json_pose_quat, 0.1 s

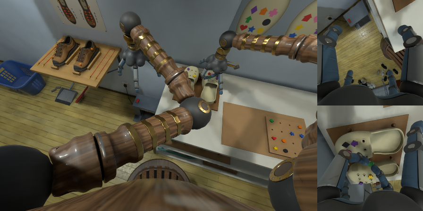R 729 -318 130, 0 0 -100, -37 93 0, 14, tips 0 -17 163, 135 0 167, 0 17 163, -137 0 165. L 634 127 258, 0 0 -100, 0 -100 0, 195, tips 0 110 179, 110 0 179, 0 -110 179, -110 0 179. Base. Camera 104 -2 856, 48 2 -88, 4 -100 0
{"right": {"position": [0.729, -0.318, 0.130], "rotation": [0.001, 0.186, -0.982, -0.002], "gripper": 0.014, "thumb": [0.000, -0.017, 0.163], "index": [0.135, 0.000, 0.167], "middle": [0.000, 0.017, 0.163], "ring": [-0.137, 0.000, 0.165]}, "left": {"position": [0.634, 0.127, 0.258], "rotation": [0.001, 1.000, -0.001, 0.000], "gripper": 0.195, "thumb": [0.000, 0.110, 0.179], "index": [0.110, 0.000, 0.179], "middle": [0.000, -0.110, 0.179], "ring": [-0.110, 0.000, 0.179]}, "base": [0.000, 0.000, 0.000]}

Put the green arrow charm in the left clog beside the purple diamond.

{"right": {"position": [0.757, -0.272, 0.131], "rotation": [-0.003, 0.185, -0.983, -0.002], "gripper": 0.011, "thumb": [0.000, -0.016, 0.162], "index": [0.140, 0.000, 0.162], "middle": [0.000, 0.015, 0.161]}}
